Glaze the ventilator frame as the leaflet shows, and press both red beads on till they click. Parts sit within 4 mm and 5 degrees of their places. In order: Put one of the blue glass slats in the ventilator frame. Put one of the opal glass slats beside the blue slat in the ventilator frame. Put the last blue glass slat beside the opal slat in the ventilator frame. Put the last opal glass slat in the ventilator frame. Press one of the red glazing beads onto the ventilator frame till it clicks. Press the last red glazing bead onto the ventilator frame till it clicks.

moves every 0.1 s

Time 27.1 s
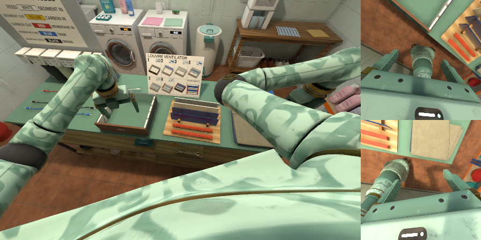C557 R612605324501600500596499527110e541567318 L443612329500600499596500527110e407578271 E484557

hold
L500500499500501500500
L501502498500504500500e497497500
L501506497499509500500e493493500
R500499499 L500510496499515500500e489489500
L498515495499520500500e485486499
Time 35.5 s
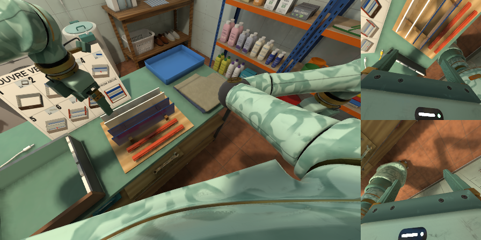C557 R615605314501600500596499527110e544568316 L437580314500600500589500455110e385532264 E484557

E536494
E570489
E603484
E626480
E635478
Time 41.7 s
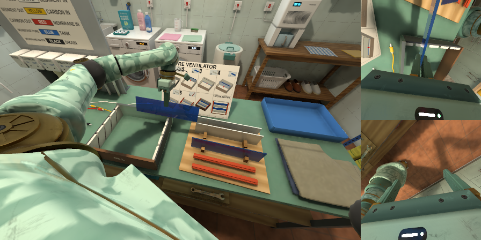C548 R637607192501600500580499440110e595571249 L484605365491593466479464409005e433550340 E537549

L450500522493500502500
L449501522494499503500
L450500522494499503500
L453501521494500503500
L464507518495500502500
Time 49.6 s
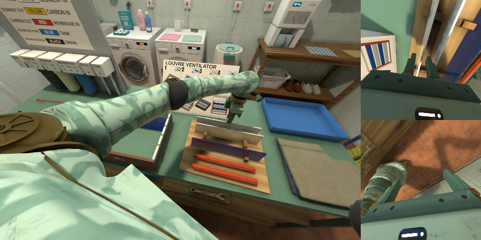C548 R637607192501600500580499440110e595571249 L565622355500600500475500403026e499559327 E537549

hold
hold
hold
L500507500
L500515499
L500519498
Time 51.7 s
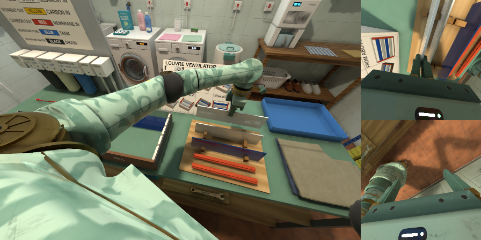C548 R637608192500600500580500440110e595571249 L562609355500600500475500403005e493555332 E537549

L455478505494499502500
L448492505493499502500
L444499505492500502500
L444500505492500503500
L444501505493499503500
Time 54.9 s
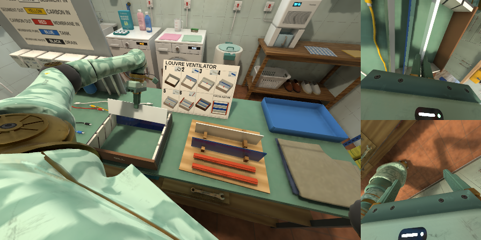C548 R637607192501600500580499440110e595571249 L449611366487587452482450415005e418550333 E537549

L500503496
L499504497
L500503497
L501502497
L502502497
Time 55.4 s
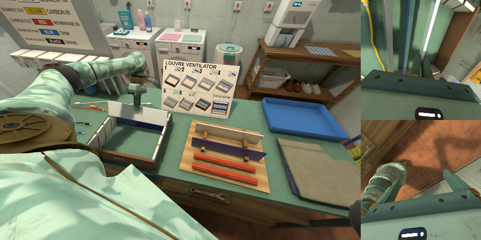C548 R637607192501600500580499440110e595571249 L449613364487587452482450415005e417551332 E537549

L501503497499499500500
L500503497499499499500
L499503497
L499503497500499498500
L499503497
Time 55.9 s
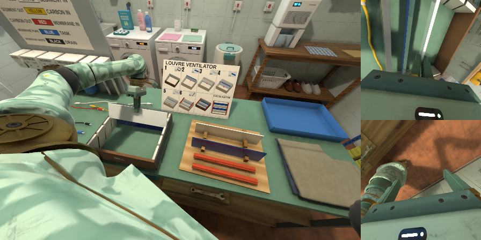C548 R637607192501600500580499440110e595571249 L449615363489587451482450415005e416551332 E537549

L499503497499499499500
hold
hold
hold
L499508494
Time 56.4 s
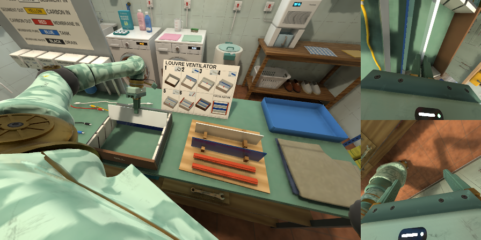C548 R637607192501600500580499440110e595571249 L449617363490586451483450415005e416552331 E537549

L498518489
L497523486
L497522486
L498520487
L498517488
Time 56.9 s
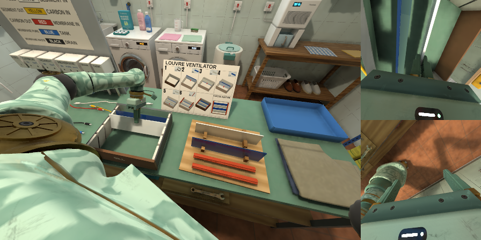C548 R637607192501600500580499440110e595571249 L447629356490586450483449415005e413555329 E537549

L499512491
L499508494501500499514
L500504497501500499505
L500501499500500500500
hold
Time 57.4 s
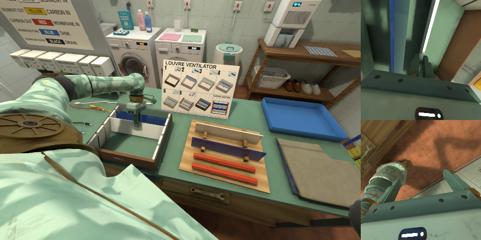C548 R637607192501600500580499440110e595571249 L447632354491587451482450415009e412556328 E537549

hold
hold
hold
L501485507
L504471514500500500505
L515466514502500500500
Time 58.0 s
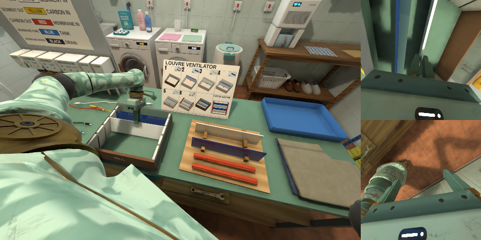C548 R637607192501600500580499440110e595571249 L448626357491587451482450415013e413554329 E537549

L527470507503500500503
L540479496505501499500
L548490485506501498500
L553495480507501498500
L554496480507500498500
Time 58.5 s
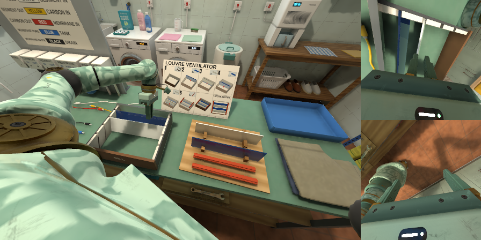C548 R637607192501600500580499440110e595571249 L469617354492591460480459411016e418553332 E537549

L554496480507500498500
L553496479507501498504
L553495479507501498500
L553495480507500498500
L554495481508500498500
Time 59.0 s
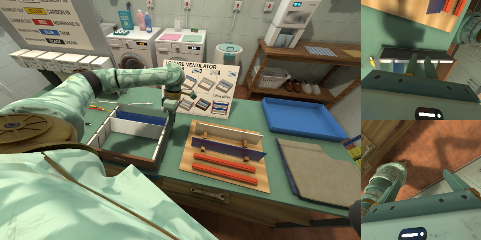C548 R637607192501600500580499440110e595571249 L497615343494596472479471407020e432557338 E537549

L554496480508501498500
L554495480507501498500
L553495480507501498503
L553495480507501497500
L553495479507501497500
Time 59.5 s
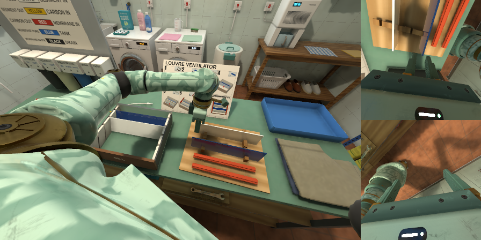C548 R637607192501600500580499440110e595571249 L525613333496599485476485404023e455559341 E537549

L553495479507500498500
L553496480508500498503
L551502482507501498500
L546511483506501498500
L531521488505501498500
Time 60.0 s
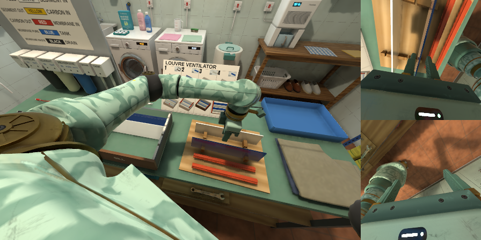C548 R637608192501600500580499440110e595571249 L552614323499600497475497403026e482560336 E537549

L516528494
L505521499501500499500
hold
hold
hold
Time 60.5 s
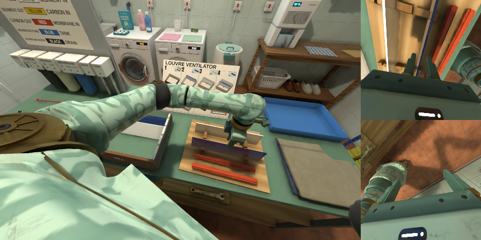C548 R637607192501600500580499440110e595571249 L557622321500600500475500403026e486564333 E537549

L499500500
hold
hold
L499508500
L499516500
L500519499
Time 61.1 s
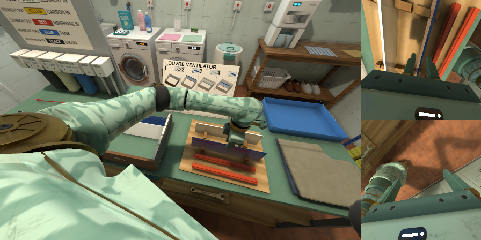C548 R637607192501600500580499440110e595571249 L557626321500600500475500403026e486566332 E537549

L500517500
L500510500
hold
hold
L499500499500500500474
hold
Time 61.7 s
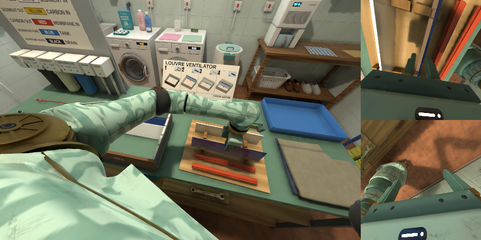C548 R637607192501600500580499440110e595571249 L557630321500600500475500403024e486569331 E537549

hold
L500499501
L500497501
L500484501e499495503
L500467501
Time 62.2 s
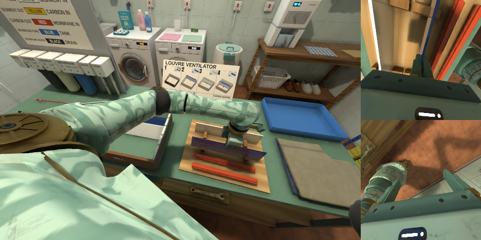C548 R637607192500600500580499440110e595571249 L556628321499600499474499403005e485568331 E537549

L500453501
L497448502
L484452504498500500500
L470462507496499501500
L457478511494499502500
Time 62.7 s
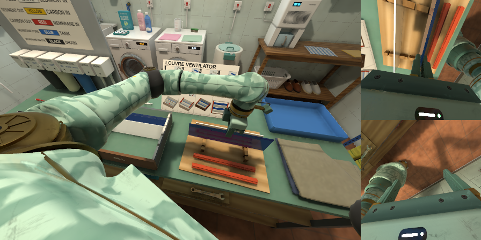C548 R637607192500600500580500440110e595571249 L550605323500600498475498403005e480555338 E537549

L450491513493500502500
L447499514493500502500
L447501514493499503500
L447501514493499503500e451502501
L447500513493499503500
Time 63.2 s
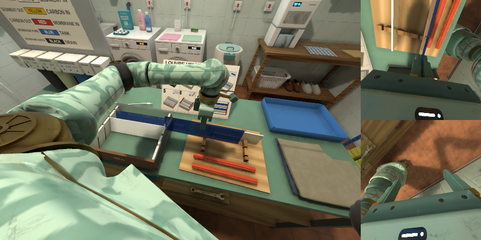C548 R637607192500600500580499440110e595571249 L524604330496599485476485404005e454554342 E537549

L447500513493499503500
L447500514493500503500
L447501514493500502500
L447501514493499502500
L447500514493499503500
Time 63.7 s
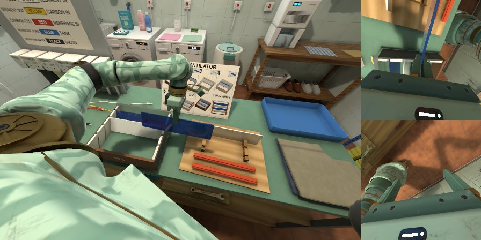C548 R637608192500600500580499440110e595571249 L499605337493597475478474406005e430552338 E537549

L447500514493499503500
L447500514493499503500
L447500513493500502500
L447500513493500502500
L447500514493499503500
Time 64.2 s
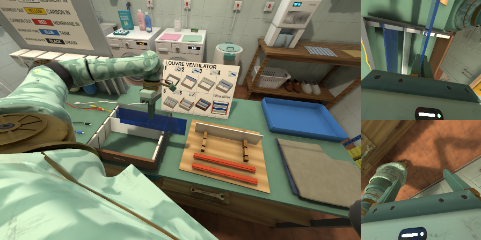C548 R637607192501600500580499440110e595571249 L469605345490592461480460411005e413547331 E537549

L448501514493499503500
L450502514493499503500
L461507512495500502500
L474513509497500501500
L488510505498500501500
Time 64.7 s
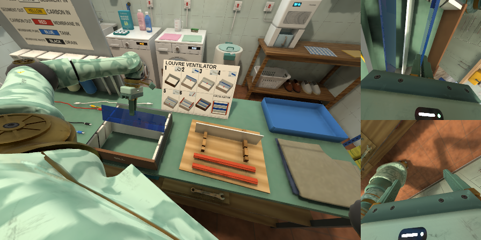C548 R637607192501600500580499440110e595571249 L447609352488587452482451415005e407546326 E537549

L496503502
hold
hold
hold
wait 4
L501498499
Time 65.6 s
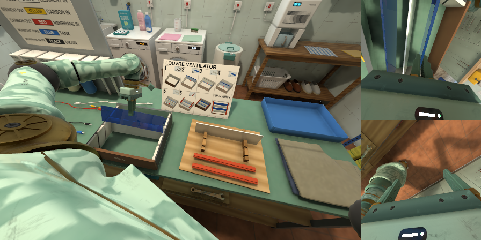C548 R637607192501600500580499440110e595571249 L446610353487586452482450415005e407546327 E537549

hold
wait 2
L500500499
L499502498
L499503497
L499503496
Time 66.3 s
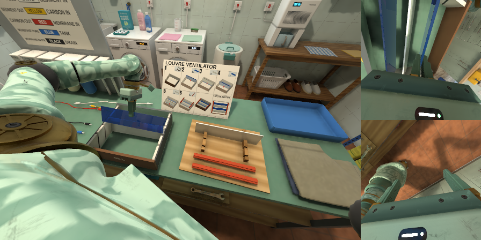C548 R637607192501600500580499440110e595571249 L446611352487586452482450415005e407546326 E537549

L500504496
L501504497
L501503497
L501503497
L500503497
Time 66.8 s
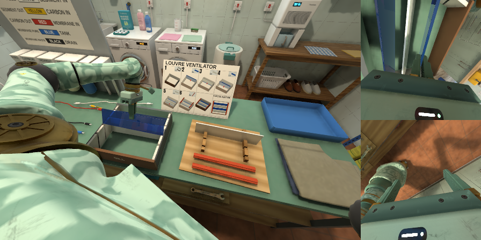C548 R637607192501600500580499440110e595571249 L447614350487587452483450415005e407547326 E537549

L499503497499499499500
L499503497499499498500
L498504497500499498500
L499503497
hold
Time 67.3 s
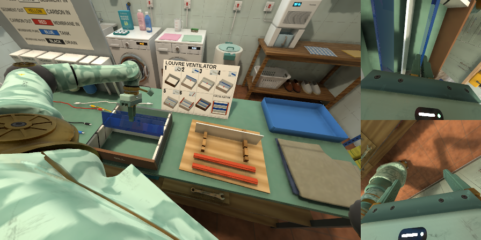C548 R637607192501600500580499440110e595571249 L446616349490587451482450415005e406547325 E537549

hold
hold
L498508494
L497518489499500499500
L497523486
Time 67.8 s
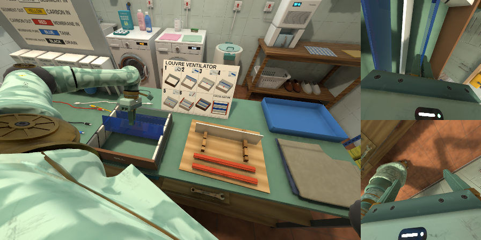C548 R637607192501600500580499440110e595571249 L445621346490586451482450416005e405547325 E537549

L497522486
L497520487
L498517489
L498512492
L499509494500500500514
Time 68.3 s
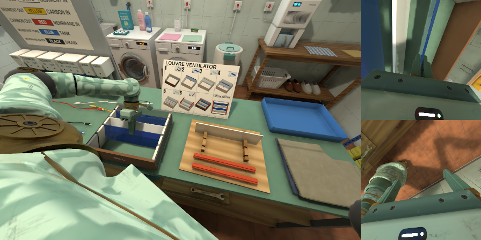C548 R637607192501600500580499440110e595571249 L444631341490586451482450415005e404549324 E537549

L499504497500500500505
hold
hold
hold
hold
L502487506
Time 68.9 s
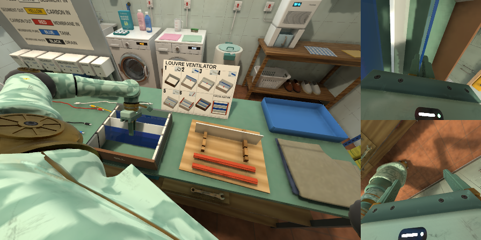C548 R637607192501600500580499440110e595571249 L444631340490586451482449416009e404549324 E537549

L504474514501499500505
L512467518
L522468516502500500503
L537478509504501499500
L548490501506501499500
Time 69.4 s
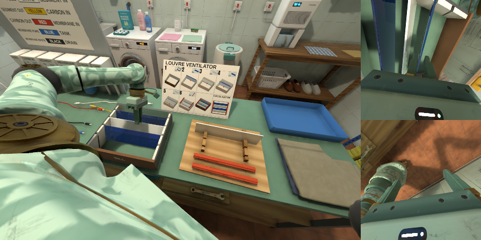C548 R637607192501600500580499440110e595571249 L456618347491589455482454413016e407548326 E537549

L553496498507501499500
L554496498507501498500
L554496498506500498500
L554496497506500498503
L553496497507501498500
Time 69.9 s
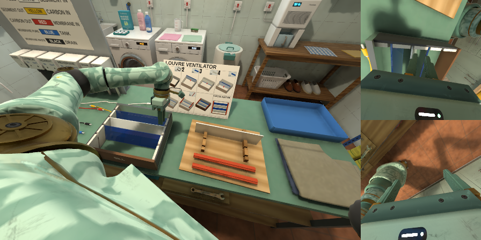C548 R637607192501600500580499440110e595571249 L482616347492593465480464409019e422554334 E537549

L553496497507501498500
L554496498507500498500
L554495498507500498500
L553496498507501498500
L553496497507501498504
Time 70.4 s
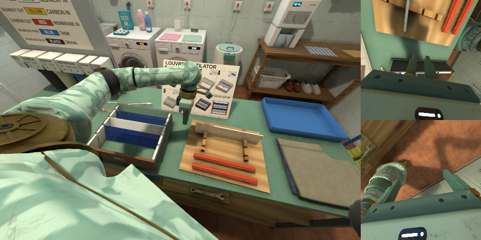C548 R637607192501600500580499440110e595571249 L513614345494597478477477405019e443558340 E537549

L553496497507501498500
L553495498507500498500
L553495498507500497500
L553496498507501497500
L554496498507501498500
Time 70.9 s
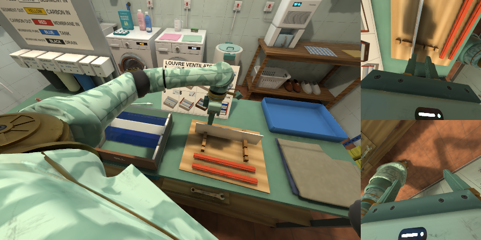C548 R637607192501600500580499440110e595571249 L541612344497599489476489404023e468558340 E537549

L553497498507500498503
L550504498507500498500
L543514498507501498500
L529523499
L515527500
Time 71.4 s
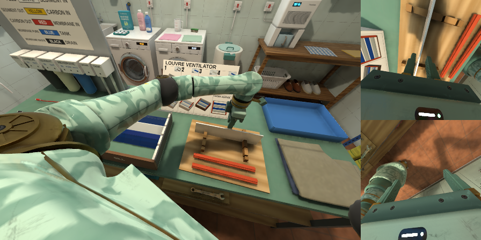C548 R637608192501600500580499440110e595571249 L562618343499600499475499403026e491559332 E537549

L504519501501500499500
hold
L499501500501500499500
L499500500
hold
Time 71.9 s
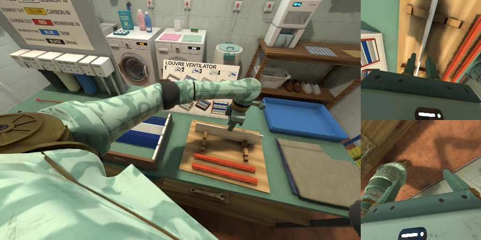C548 R637608192501600500580499440110e595571249 L563622343500600500475500403026e492562330 E537549

hold
hold
hold
L500508500
L500516500
L500520500
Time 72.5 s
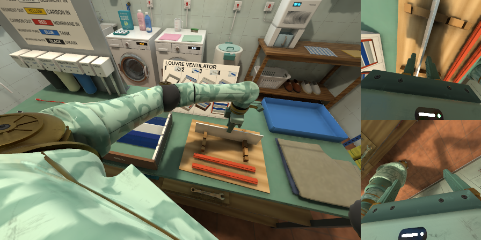C548 R637608192501600500580499440110e595571249 L563626344500600500475500403026e493563329 E537549

L499517500
L500510500
hold
hold
L499499499500500500474
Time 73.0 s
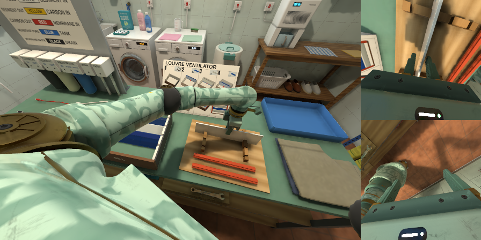C548 R637608192501600500580499440110e595571249 L563630344500600500475500403026e493566328 E537549

hold
hold
L500500501
L500497501
L500484500
